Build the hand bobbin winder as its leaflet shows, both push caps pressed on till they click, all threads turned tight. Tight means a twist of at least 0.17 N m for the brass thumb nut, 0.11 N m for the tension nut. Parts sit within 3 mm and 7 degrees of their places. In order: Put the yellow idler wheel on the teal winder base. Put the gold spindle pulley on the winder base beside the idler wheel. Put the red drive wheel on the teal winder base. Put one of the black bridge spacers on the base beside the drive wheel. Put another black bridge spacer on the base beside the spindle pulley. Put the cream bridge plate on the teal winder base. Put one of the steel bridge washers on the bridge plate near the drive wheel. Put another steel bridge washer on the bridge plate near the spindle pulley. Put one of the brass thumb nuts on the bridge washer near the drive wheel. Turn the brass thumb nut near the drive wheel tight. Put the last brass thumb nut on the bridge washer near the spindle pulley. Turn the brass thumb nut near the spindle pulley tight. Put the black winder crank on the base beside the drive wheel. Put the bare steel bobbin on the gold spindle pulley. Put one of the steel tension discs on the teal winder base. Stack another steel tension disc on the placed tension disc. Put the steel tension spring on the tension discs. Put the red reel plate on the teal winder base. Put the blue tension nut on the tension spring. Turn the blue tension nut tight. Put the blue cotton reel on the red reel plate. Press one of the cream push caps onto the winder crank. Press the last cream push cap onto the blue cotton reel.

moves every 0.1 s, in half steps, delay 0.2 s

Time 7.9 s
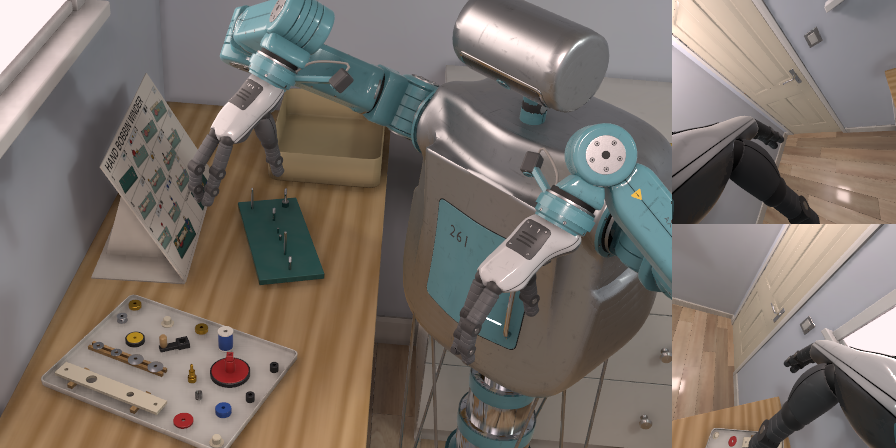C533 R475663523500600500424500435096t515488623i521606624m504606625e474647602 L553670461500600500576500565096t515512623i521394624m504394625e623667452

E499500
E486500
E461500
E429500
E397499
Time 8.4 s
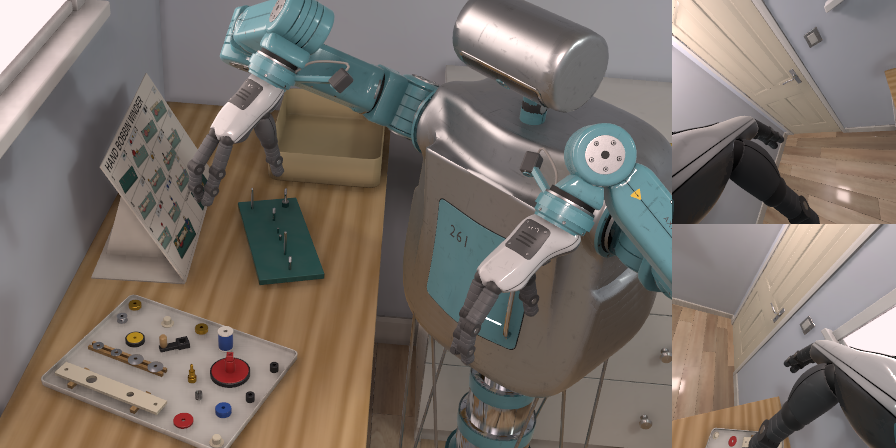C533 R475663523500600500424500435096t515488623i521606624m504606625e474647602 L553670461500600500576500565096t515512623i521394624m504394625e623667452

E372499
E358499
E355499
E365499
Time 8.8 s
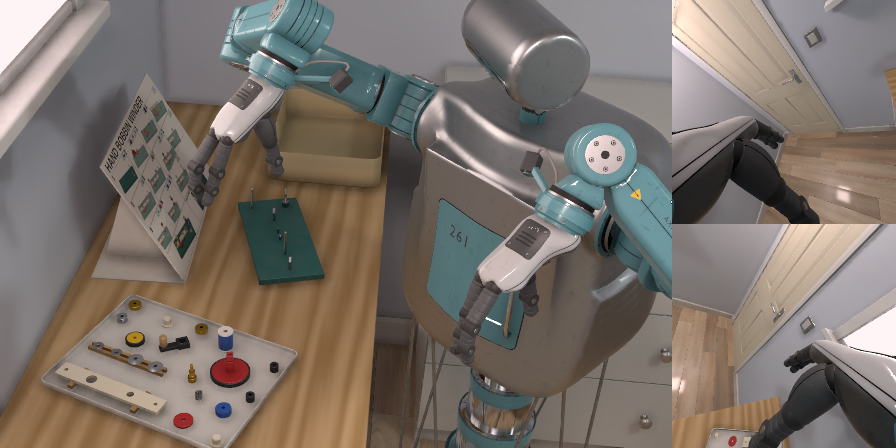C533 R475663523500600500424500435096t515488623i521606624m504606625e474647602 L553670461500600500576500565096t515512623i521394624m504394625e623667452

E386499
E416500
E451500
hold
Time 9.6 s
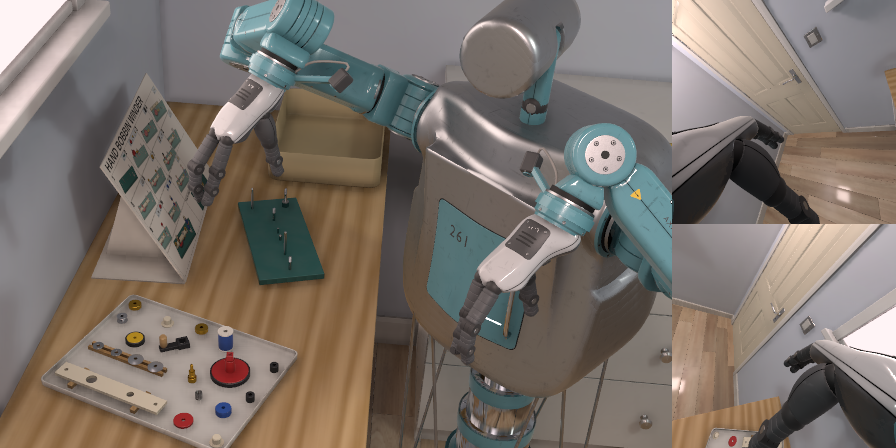C533 R475663523500600500424500435096t515488623i522605624m505606625e474647602 L553670461500600500576500565096t515512623i521394624m504394625e623667452

hold
hold
hold
Ri501500500m501500500
Ri502500500m502500500
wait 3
Ri501500500
hold
hold
R503502498499498498500
R508504493497496495500
R516508488494494490500
R524512482493492483500
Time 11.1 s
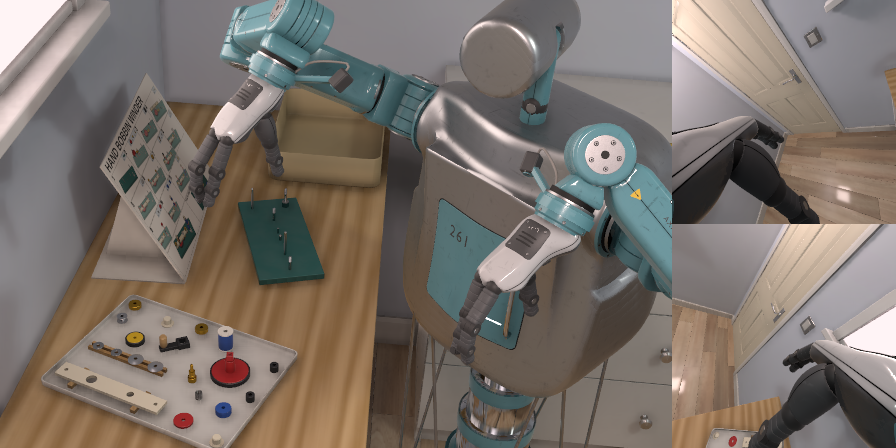C533 R476663523501600500425501434096t515488623i524605624m506606625e473648602 L553670461500600500576500565096t515512623i521394624m504394625e623667452

R535514476489488476500
R544514473486486471500
R553514472482484464500
R561508470480482456500
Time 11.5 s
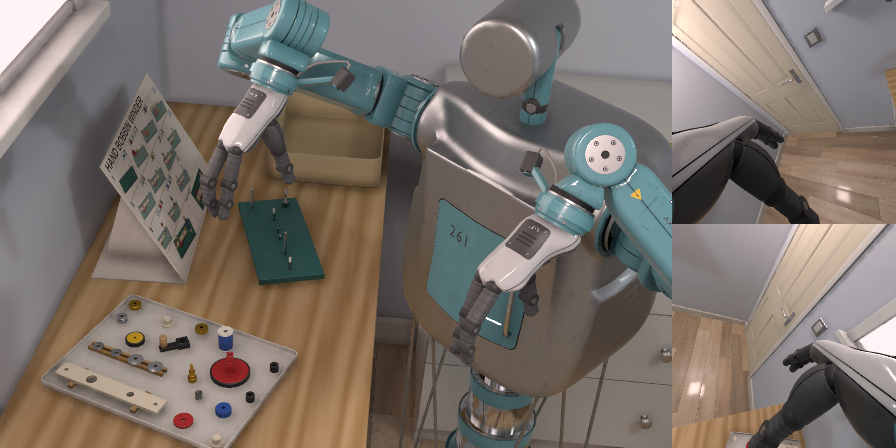C533 R482666518515599494430506429096t515488623i524605624m506606625e472652600 L553670461500600500576500565096t515512623i521394624m504394625e623667452

R568500471477482451500
R572490473476482445500
R573478480474484437500
R568464487473486428500
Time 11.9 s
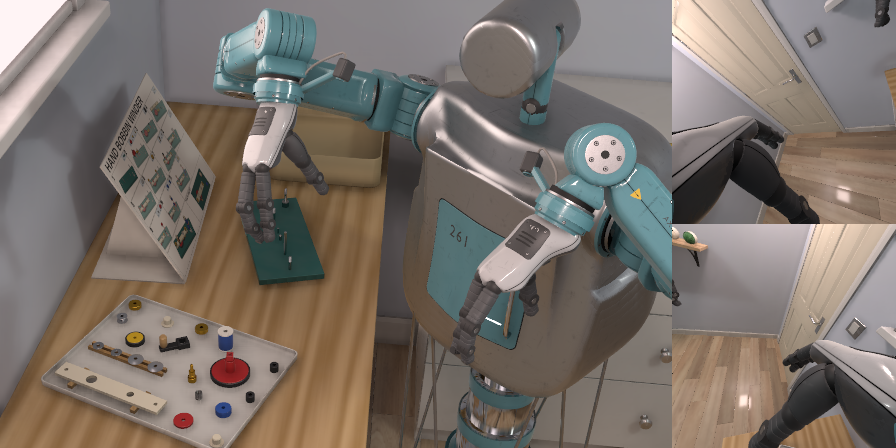C533 R495667513542590485441514420096t515488623i524605624m506606625e470659599 L553670461500600500576500565096t515512623i521394624m504394625e623667452

R559448495471486420500
R543430503470488414500
R521414513472490408500
R495404524473492403500
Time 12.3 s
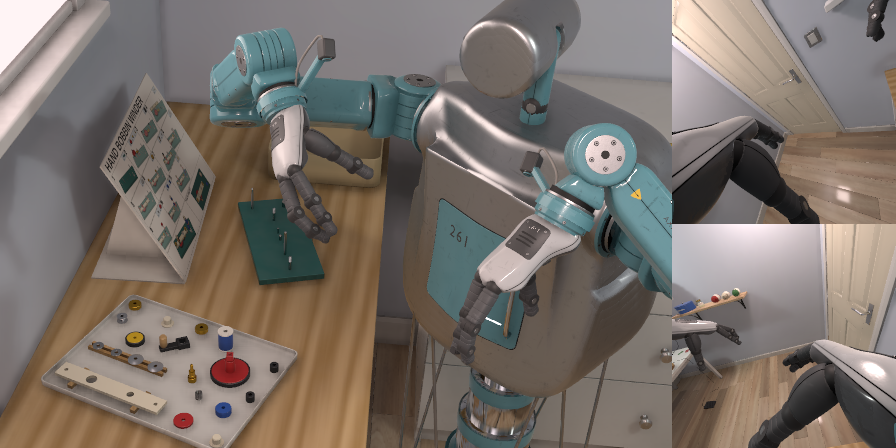C533 R512656509585547477463523410096t515488623i524605624m506606625e467676599 L553670461500600500576500565096t515512623i521394624m504394625e623667452

R461400533474494396500
R422402546473498391500
R385412557475498386500e513594527
R364428560480496378500e517588527
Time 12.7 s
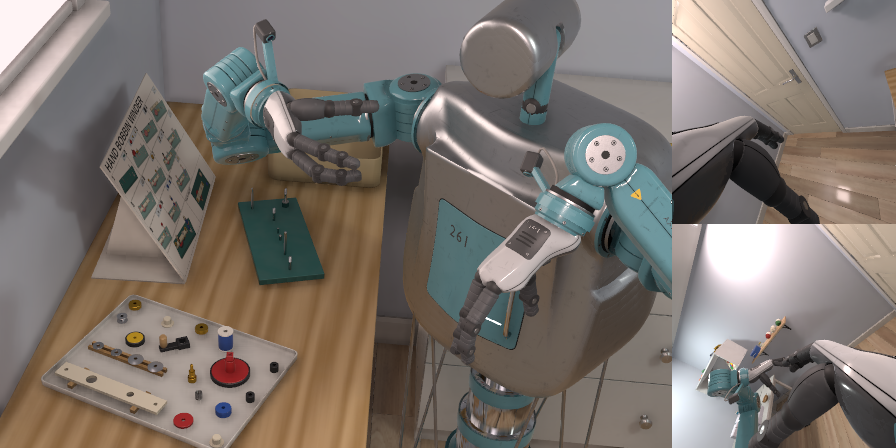C533 R511636514596485478482524405096t515488623i524605624m506606625e467689600 L553670461500600500576500565096t515512623i521394624m504394625e623667452

R375448543491484374500e521572513
R404468517500470376500e521552497
R427488493505462382500
R438500480506464391500
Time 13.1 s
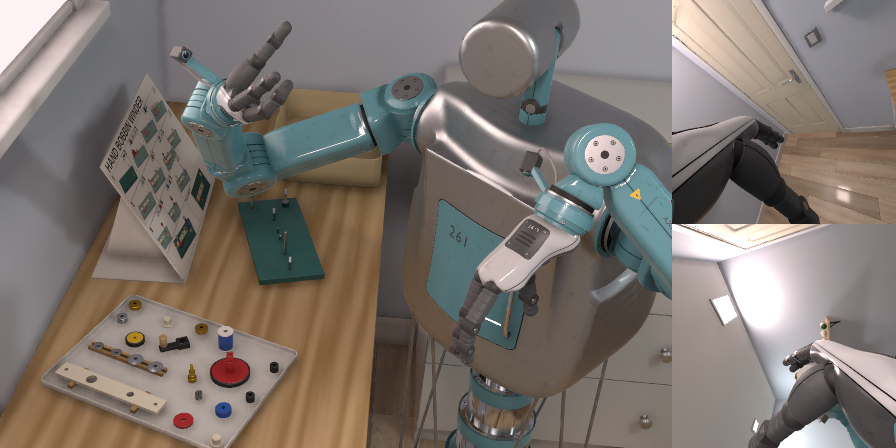C533 R481616526542410489509517402096t515488623i524605624m506606625e471708605 L553669461500600500576500565096t515512623i521394624m504394625e623667452

R450500475504472404500
R461502471503482416500
R473510467507486423500
R482526464511486425500
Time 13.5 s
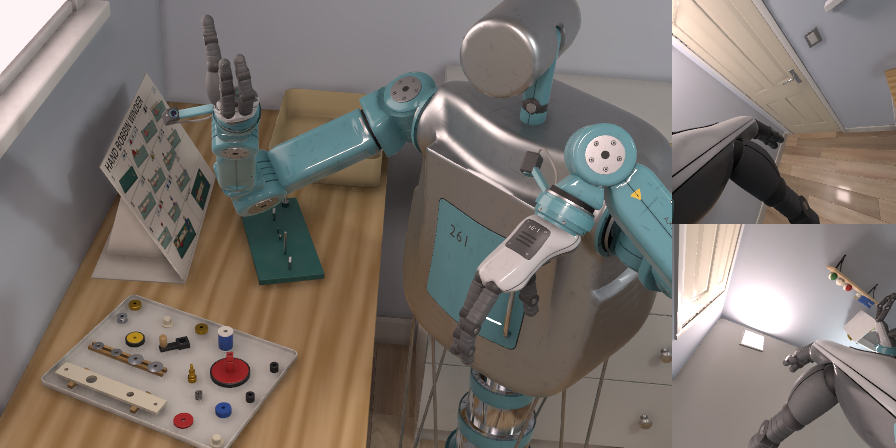C533 R468615522478403488537503407096t515488623i524605624m506606625e473712602 L553670461500600500576500565096t515512623i521394624m504394625e623667452

R491540464514486426500
R502552462517488428500
R513562463522488433500e511490462
R524574466526488435500e509488467
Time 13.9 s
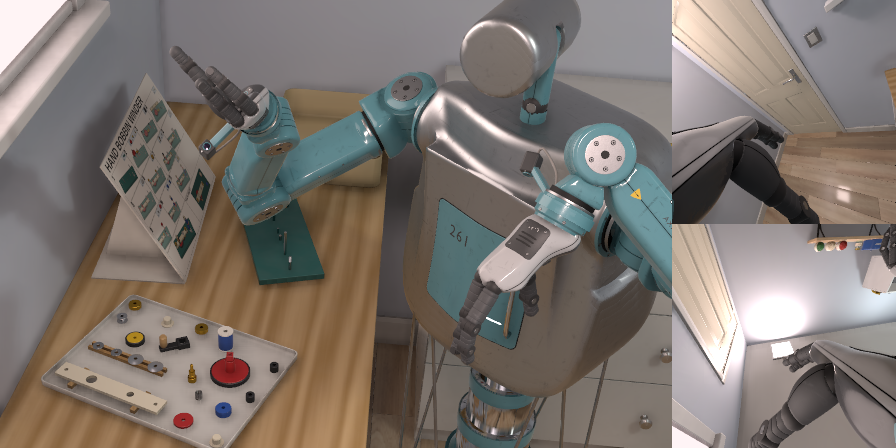C533 R461621515432430478544486411096t515488623i524605624m506606625e475710593 L553670461500600500576500565096t515512623i521394624m504394625e623667452

R532592466530488435500e512492468
R535618464538488433500e515498469
R524678461546488415500e520522482
R503742469546494390500e525554507
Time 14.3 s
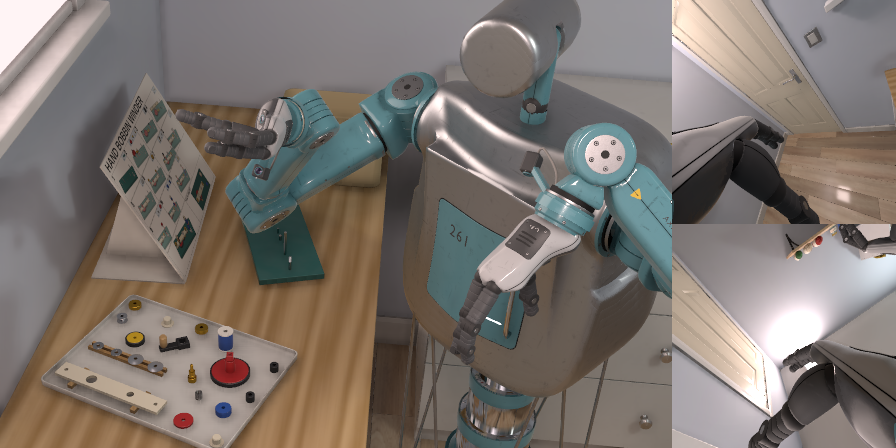C533 R465639507411474462543481412096t515488623i524605624m506606625e478709586 L553670461500600500576500565096t515512623i521394624m504394625e623667452

R493772488540506379500e528574530
R502766512537516381500e529576543
R522744531534526389500e533572546
R532708544529534401500e536566544
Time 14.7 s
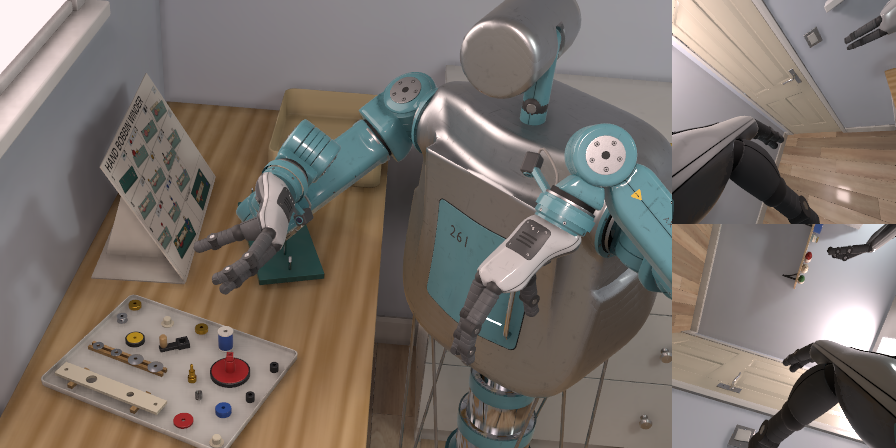C533 R468688501422550462533480408096t515488623i524605624m506606625e483719587 L553670461500600500576500565096t515512623i521394624m504394625e623667452

R521660550519546423500
R500612548507556448500
R483580544501560465500e549548525
R481566543500558475500e550542520
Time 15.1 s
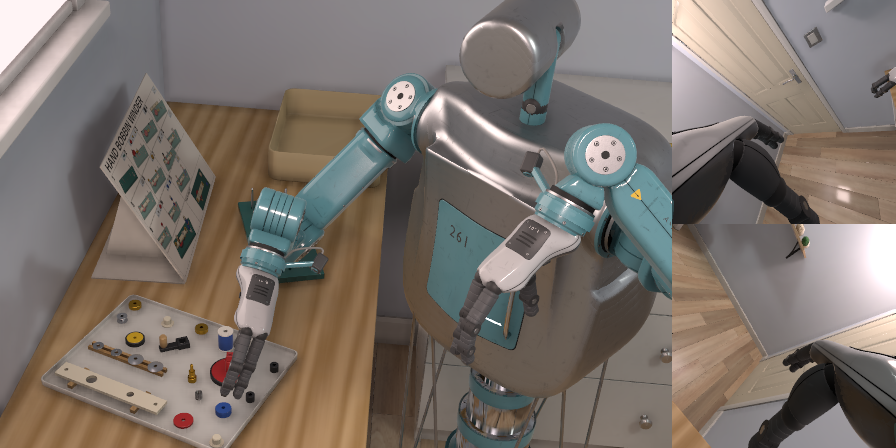C533 R475734510471595489496488401096t515488623i524605624m506606625e490733596 L553670461500600500576500565096t515512623i521394624m504394625e623667452

R483560544500552479500e547538519
R483554544500548484500e541532520
R486548540500544488500e536526519
R488540536501538490500e532520516
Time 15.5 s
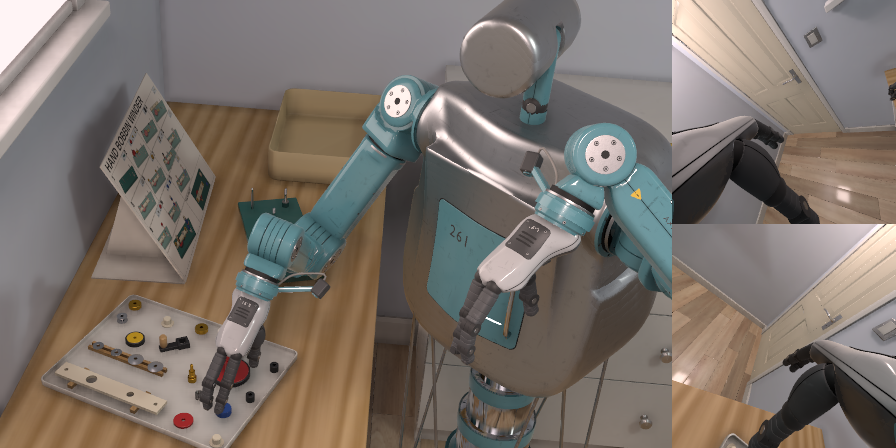C533 R472751521491600498450494414096t515488623i524605624m506606625e503744603 L553670461500600500576500565096t515512623i521394624m504394625e623667452

R493534532501530493500e527516512
R494526526502524495500
R497520520502518495500
R498512513501512497500
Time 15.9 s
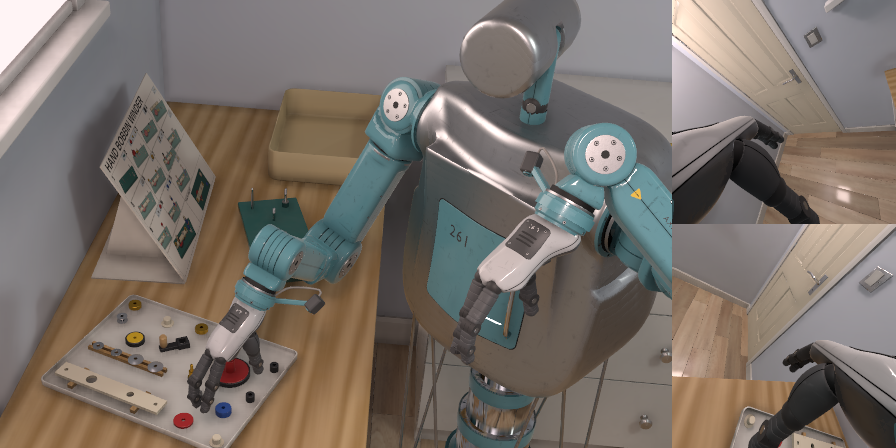C533 R470759529498600500429498430096t515488623i524605624m506606625e509748606 L553670461500600500576500565096t515512623i521394624m504394625e623667452

hold
hold
R497498502500500500500i500498501
R486496517500504500500t500502501i500497501m500499500e487496514
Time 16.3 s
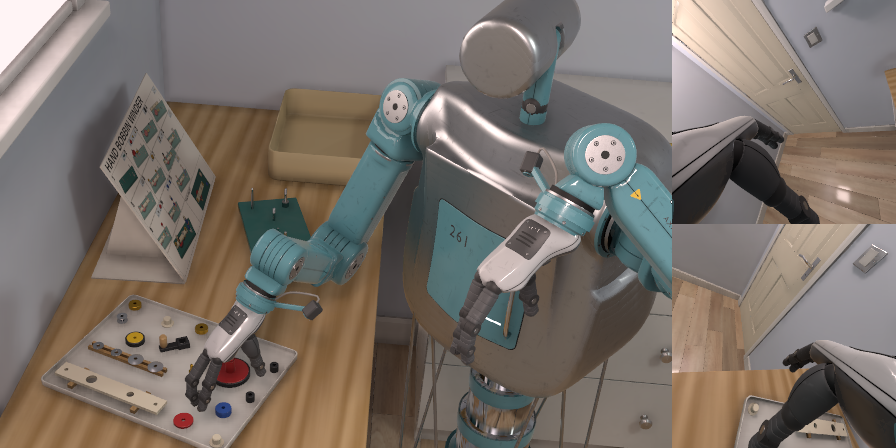C533 R470761531500600500424500435096t515488623i524605624m506606625e510749606 L553670461500600500576500565096t515512623i521394624m504394625e623667452

R475492533500510500500t500507502i500494502m500496501e481494524
R468488541500512500500t500504501i500497500m500495500
R466488542500514500500t500508502i500496501m500496500
R464488543500514500500t500501500i500501500m500500499
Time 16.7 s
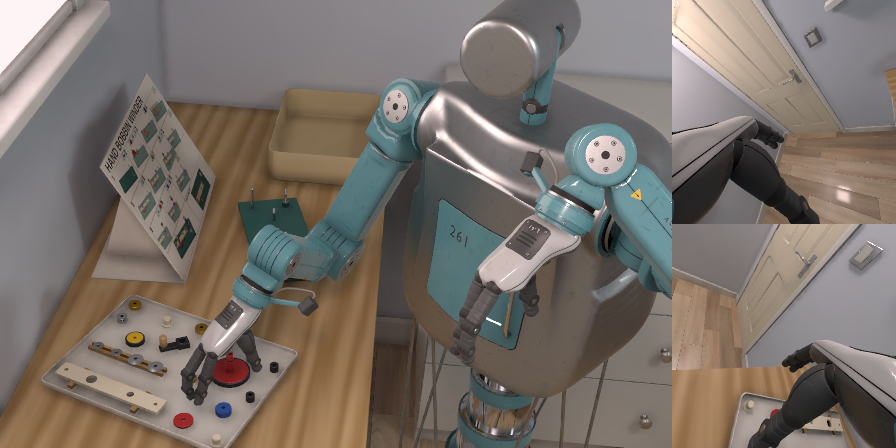C533 R467761534500600500422500437096t515490624i524602625m506605625e508748609 L553670461500600500576500565096t515512623i521394624m504394625e623667452

R467488544500514500500t500504500i500496500m500496500
R465490545500514500500i500497499m500495500
R464490543500514500500t500503499
R464492543500512500500t500503500i500498500m500495500
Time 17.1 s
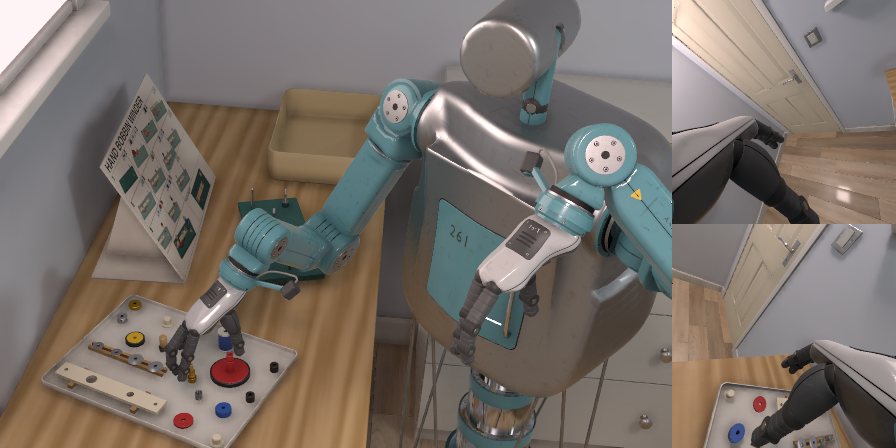C533 R460758543500600500416500446091t515495625i524600626m506602625e506747613 L553670461500600500576500565096t515512623i521394624m504394625e623667452

R466494542500512500500t500504500i500495500m501495500
R467496544502514499500t500505500m501495500
R465498545503514501500i500496500m500495500
R464500543501514502500t500504500i500496500m500495500
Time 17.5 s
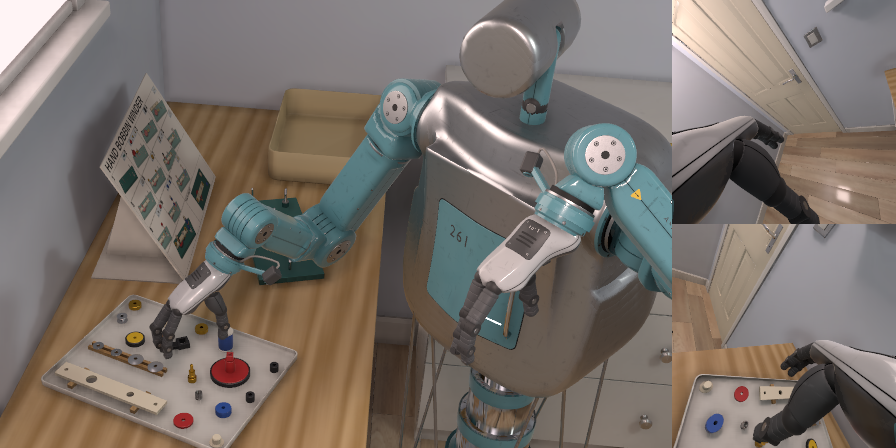C533 R452756553500600499411500455078t515500625i524593626m506594625e504746619 L553670461500600500576500565096t515512623i521394624m504394625e623667452

R466500542500514500500t500503500i500498500m500498500
R467500544500514500500t500513500i500493500m500494499
R467500544500514500500t500504500i500497500m500496500
R464500543500514500500t500503500i500496500m500495500
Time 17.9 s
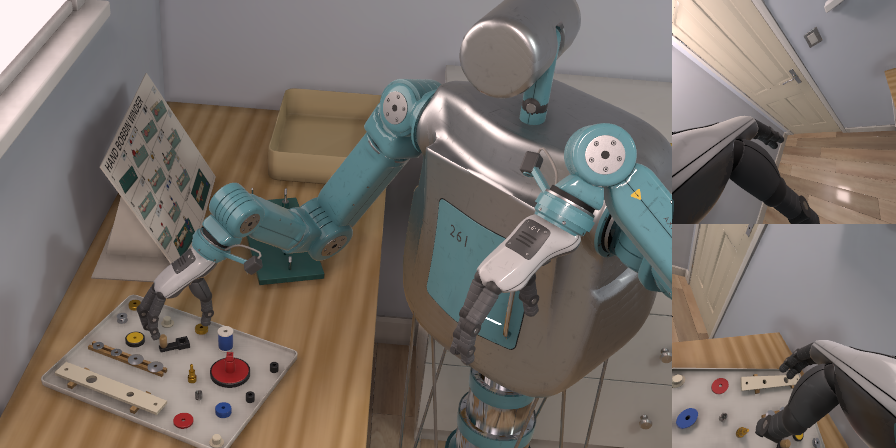C533 R445756561500600500407500463070t515504625i524589626m506589625e503746622 L553670461500600500576500565096t515512623i521394624m504394625e623667452

R464502543500512500500t500503500i500496500m500495501
R468508541501512502500t500503500i500495500m500495500
R468514541501514502500i500495500m500495500
R465530545500514500500t500503500i500498500
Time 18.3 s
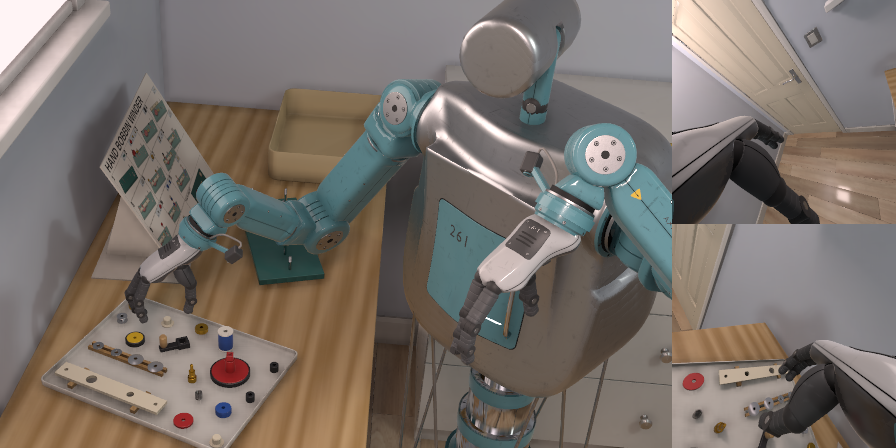C533 R437756572500600499404500473057t515512625i524583626m506583625e502745626 L553670461500600500576500565096t515512623i521394624m504394625e623667452

R461546549500516500500t500511499i500495500m500494499
R457564554500516500500t500499500i500499500m500499500
R453576556501518502500t500505499i500495499m500496499
R454580558501518502500t500497500i500499500m500501500
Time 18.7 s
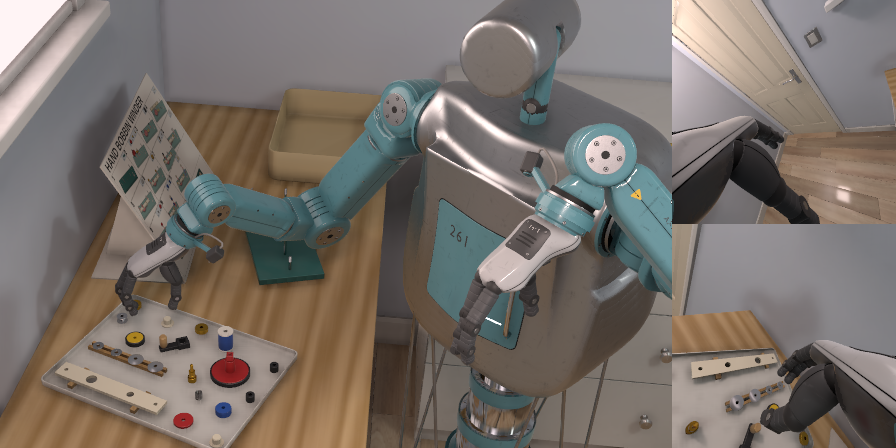C533 R429764581500600500401500484045t516518624i524579626m506577625e503745630 L553670461500600500576500565096t515512623i521394624m504394625e623667452

R459576553500516500500
R468564541500512500500
R480550525501508502500
R491528512
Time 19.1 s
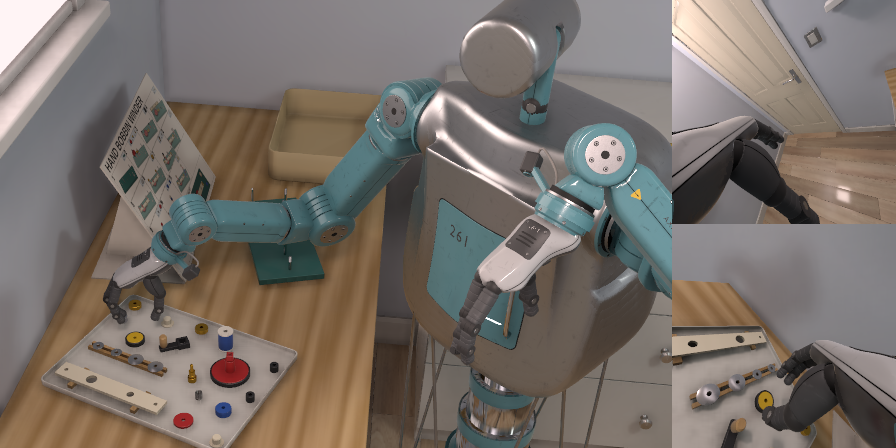C533 R421778592501600500400501495045t515517624i524577625m506577625e505745632 L553670461500600500576500565096t515512623i521394624m504394625e623667452

hold
hold
hold
R502512492500502500500
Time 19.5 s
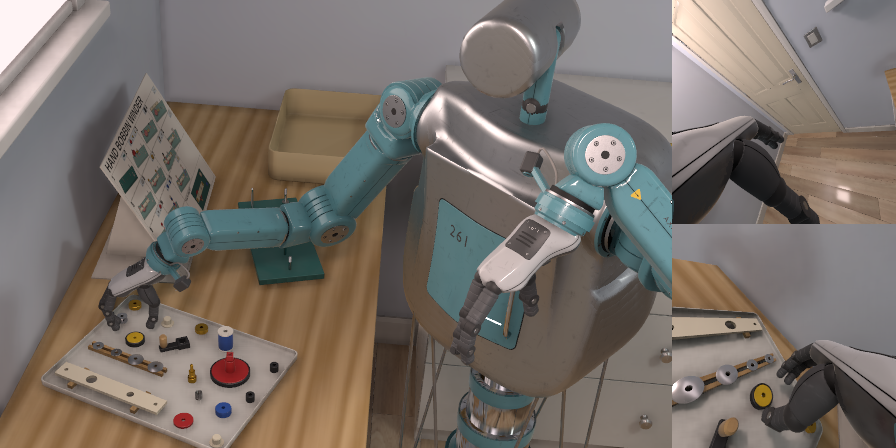C533 R418785595500600500400500498046t515516624i524577626m506577625e505746632 L553670461500600500576500565096t515512623i521394624m504394625e623667452

R505524484
R504530486
R503530494
R502520499
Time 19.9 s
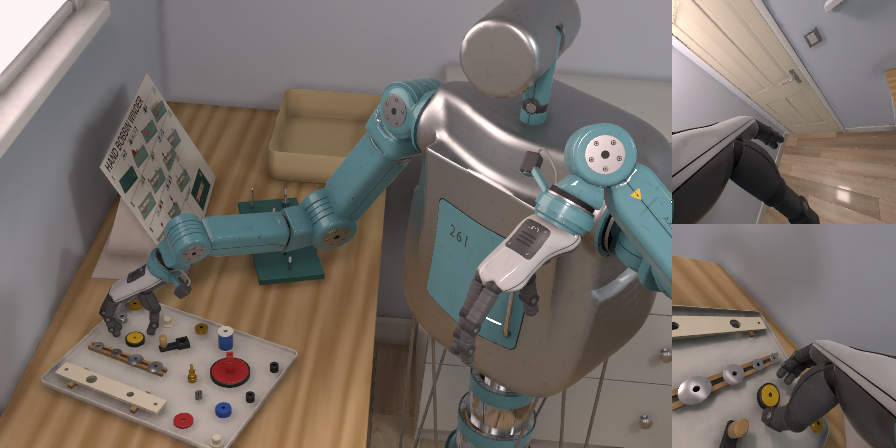C533 R419788593500600500400500499046t515516624i524577626m506577625e506746631 L553670461500600500576500565096t515512623i521394624m504394625e623667452

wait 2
Rt500503500i500497500m500498501
Rt500505500i500495500m500496501
hold
Rt500504500i500494500m500494500
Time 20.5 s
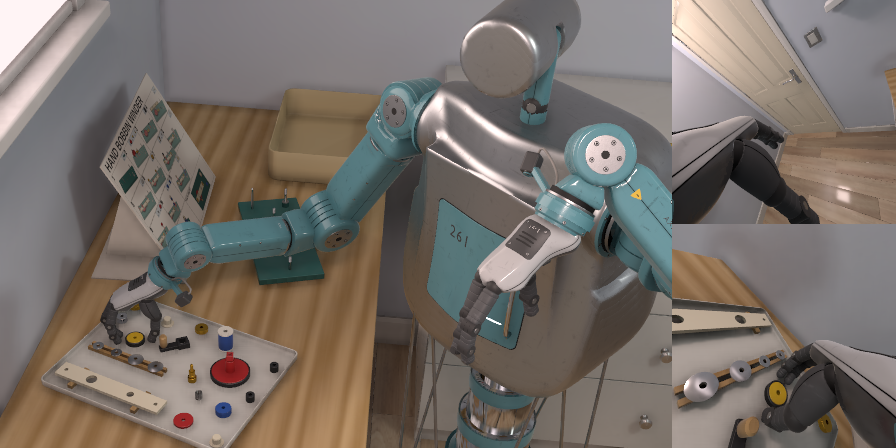C533 R419791593500600500400500499045t515517624i524577626m506577625e507747630 L553670461500600500576500565096t515512623i521394624m504394625e623667452

Rt500504500i500495500
Ri500495500m500494499
Rt500504500i500494500m500494500
Rt500499500i500499500m500494500
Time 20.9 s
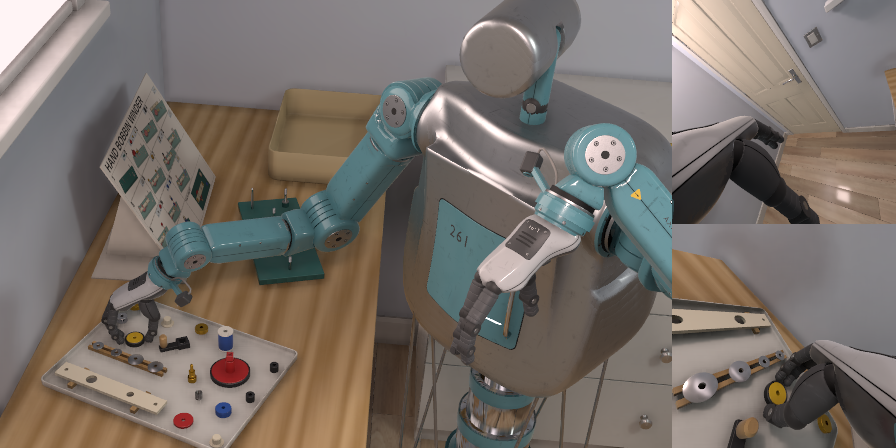C533 R419791593500600500400500499036t516521624i524570626m507573626e507747630 L553670461500600500576500565096t515512623i521394624m504394625e623667452

Rm500495500
Rt500504499i500496499m500499499
Rt500510498i499494498m500498498
Rt501515497i499492498m500496498
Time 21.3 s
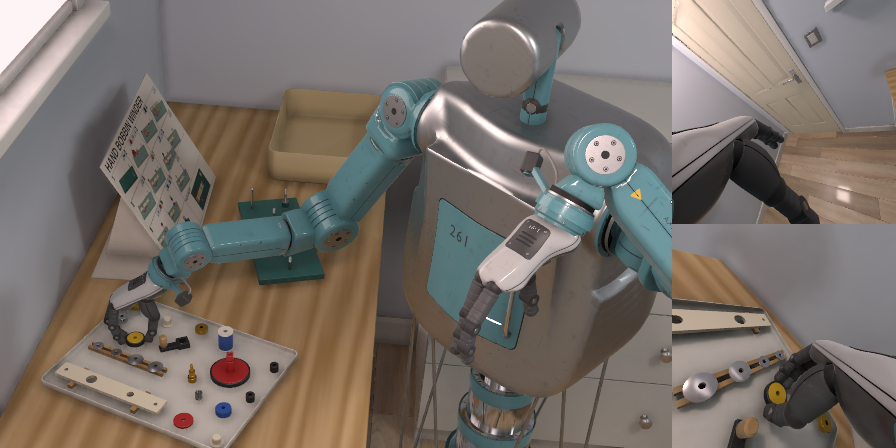C533 R419791593500600500400500499033t515521625i524568626m507568626e507747630 L553670461500600500576500565096t515512623i521394624m504394625e623667452

Rt501515497m500495498
hold
hold
R500492500
R501480502
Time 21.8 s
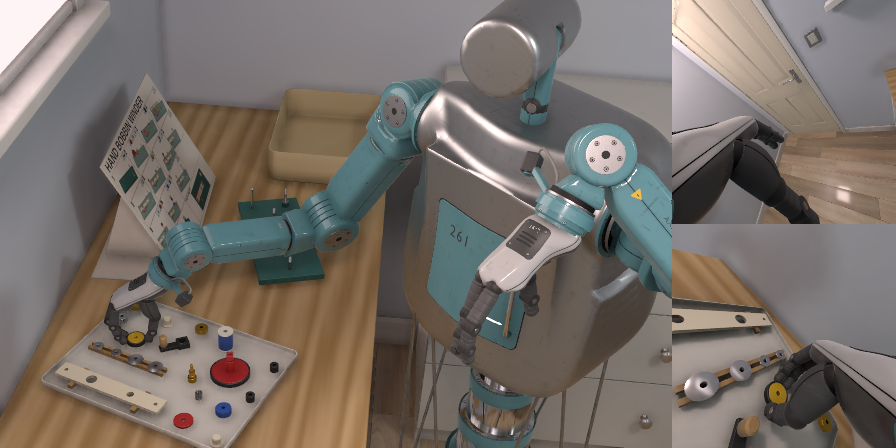C533 R419791593500600500400500499030t515523624i524567625m507568625e507747630 L553670461500600500576500565096t515512623i521394624m504394625e623667452

R509464516
R522456531500502500500
R535444549500504500500
R544434562500504500500
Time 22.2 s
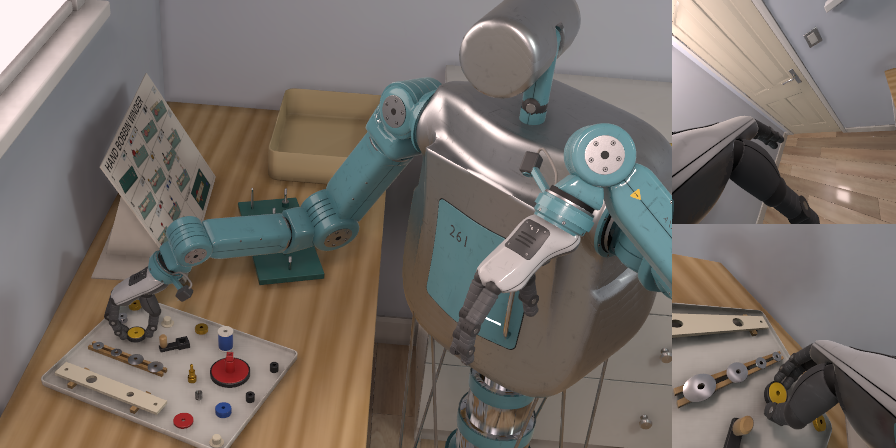C533 R420786595500600500400500499030t515523624i524567625m507568625e508747633 L553670461500600500576500565096t515512623i521394624m504394625e623667452

R550428568500504500500e530492566
R551428570
R553432574499504498500
R556440579499504498500
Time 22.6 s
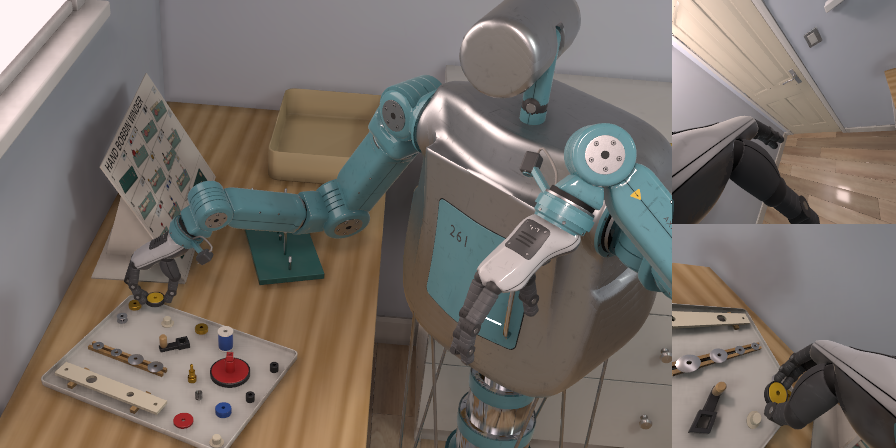C533 R428774606499600500400499502030t515523624i524567625m507568625e513746642 L553670461500600500576500565096t515512623i521394624m504394625e623667452

R560458583501506497500
R563476588502506499500
R565490592502506499500
R566496594502506499500
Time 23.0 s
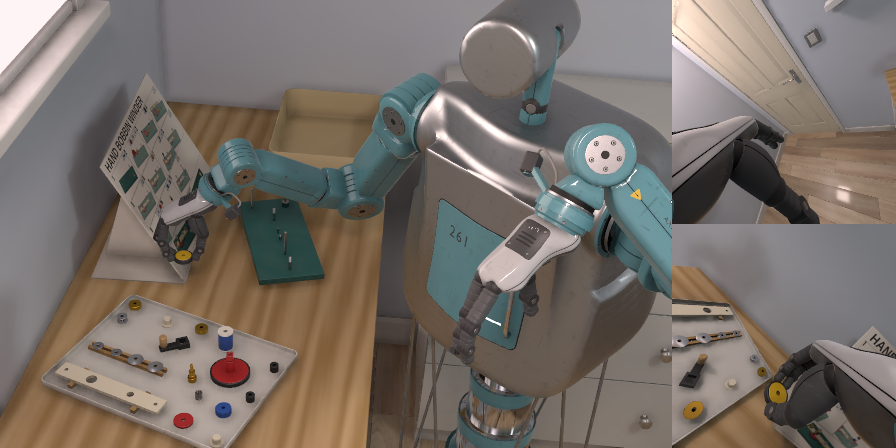C533 R440762622499600499400499505030t515523624i524567625m507568625e522744654 L553670461500600500576500565096t515512623i521394624m504394625e623667452

R566500594
R566502594499504498500
R566504594499506498500
R567508591502506499500
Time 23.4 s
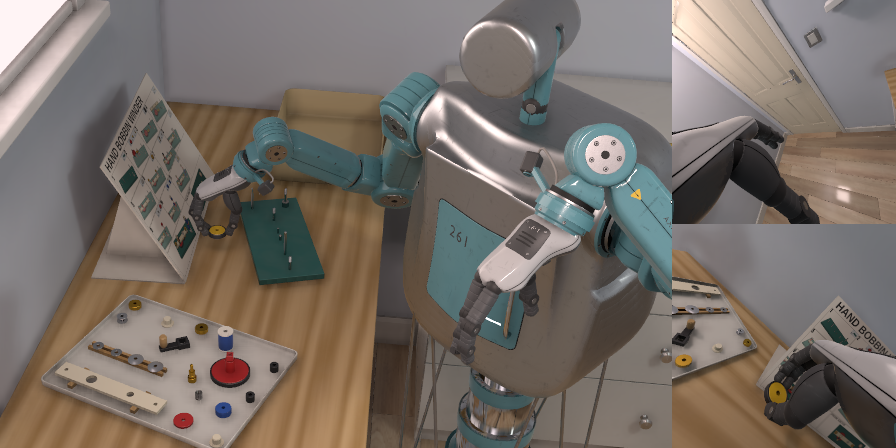C533 R456760644500600500400500509030t515523624i524567625m507568625e546740663 L553670461500600500576500565096t515512623i521394624m504394625e623667452

R567514591502506499500
R565518592502506499500
R563518588500506500500
R559518581500506500500
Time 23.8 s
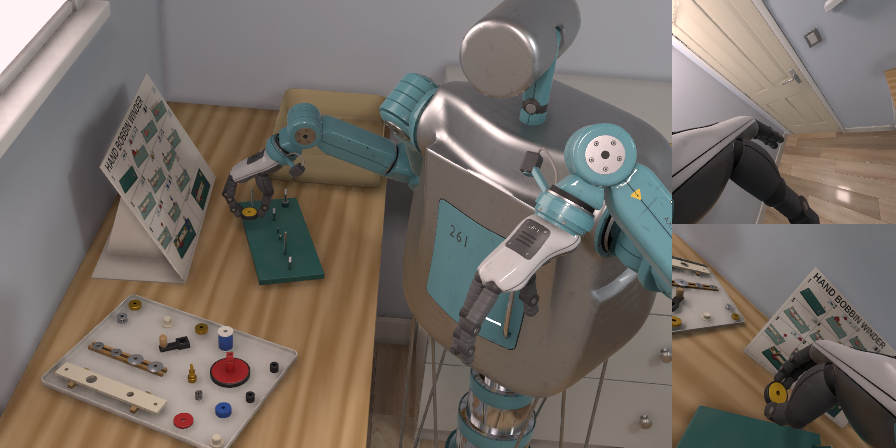C533 R468762661500600500401500512030t515523624i524567625m507568625e561736664 L553670461500600500576500565096t515512623i521394624m504394625e623667452

R545522564
R531524542502502499500
R514516522502502499500
hold
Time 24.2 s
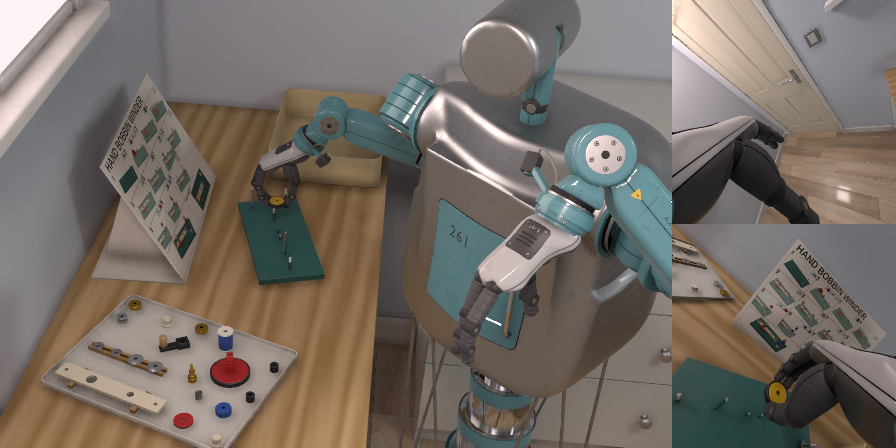C533 R481767679500600500401500516030t515523624i524567625m507568625e575730663 L553670461500600500576500565096t515512623i521394624m504394625e623667452

R500500500
hold
hold
R500514496
R499528494
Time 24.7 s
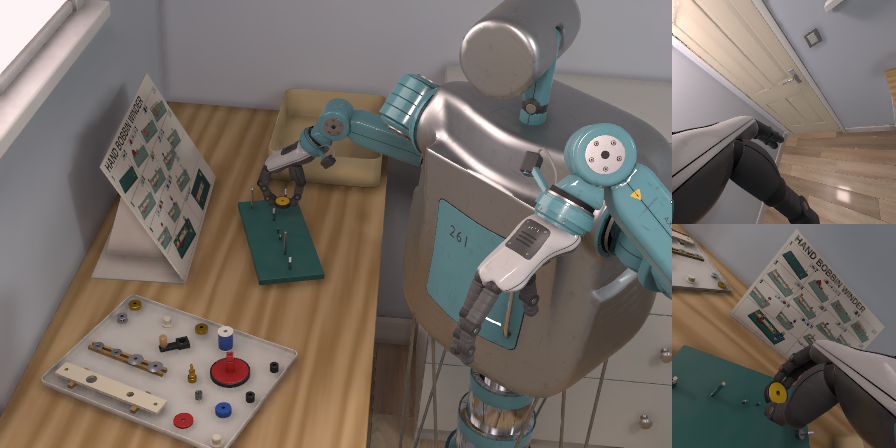C533 R482768680500600500401500517030t515523624i524567625m507568625e575730662 L553670461500600500576500565096t515512623i521394624m504394625e623667452

R500544496
R499554498
R500552500t502514497i499492498
R500540500
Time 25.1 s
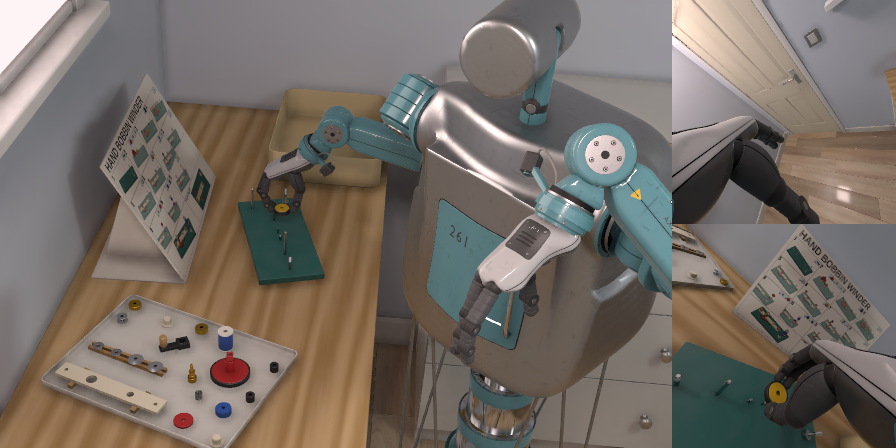C533 R482773680500600500401500517030t515523624i524567625m507568625e575732660 L553670461500600500576500565096t515512623i521394624m504394625e623667452

R500522500
hold
hold
hold
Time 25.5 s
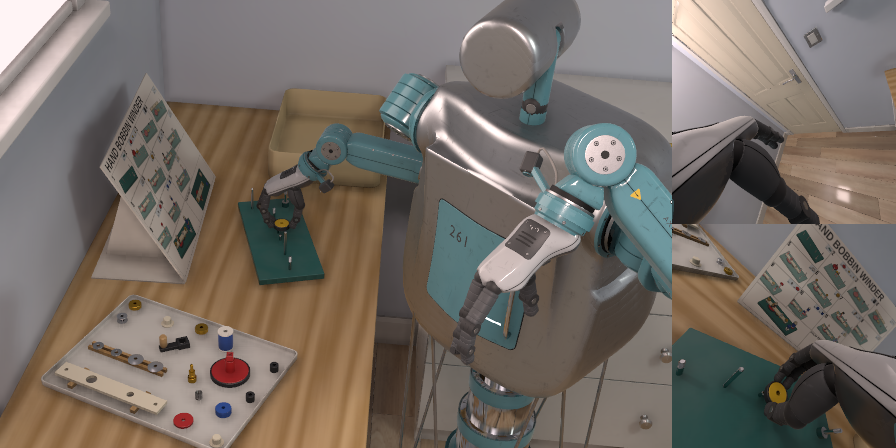C533 R482782680500600500401500517030t516523624i524567625m507568625e575734657 L553670461500600500576500565096t515512623i521394624m504394625e623667452

R500508488496500500500
R502516478493500499500
R500516484
R498514497498500501500
R497518502
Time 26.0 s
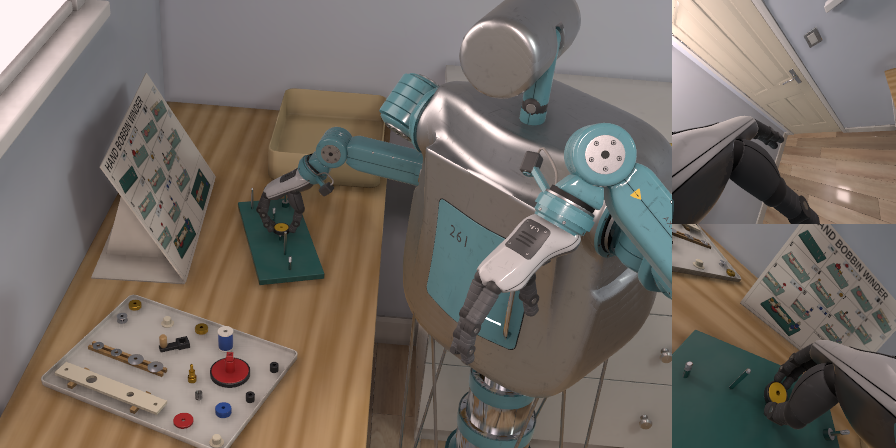C533 R482784677500600497401501517030t516523624i524567625m507568625e575735656 L553670461500600500576500565096t515512623i521394624m504394625e623667452

R498520501
R500516500
hold
hold
